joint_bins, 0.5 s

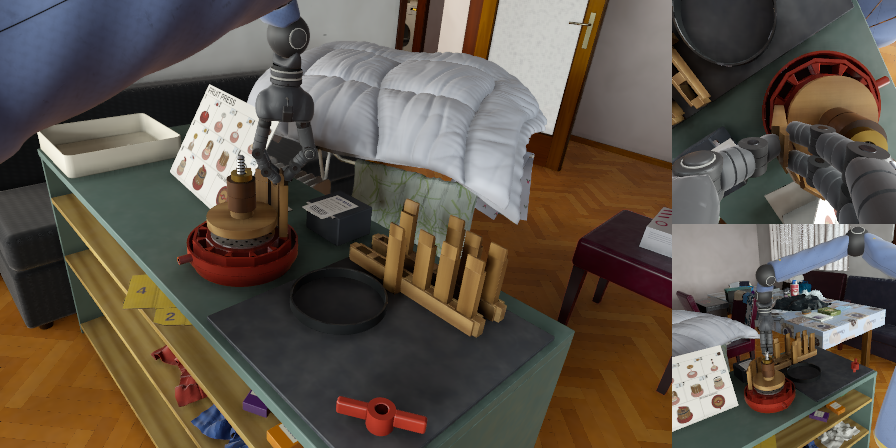R joints 115 3 -111 88 -70 27 29, 752 166 209, -3 2 -100, -84 55 4, 2, tips 0 -13 176, 15 11 177, -15 12 177. Torso joints 603. Base. Camera 229 -636 600, 57 68 -47, 78 -62 6

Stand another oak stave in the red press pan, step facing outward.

121 128 126 129 131 121 130 17 128 103 140 128 150 137 128 148 136 128 128 128 128
